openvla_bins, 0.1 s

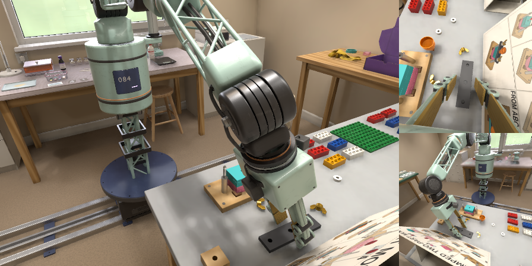R 203 207 577, 36 72 59, 42 44 -79, 60. Camera 500, -3 -87 -49

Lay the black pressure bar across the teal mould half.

128 128 128 128 128 128 48
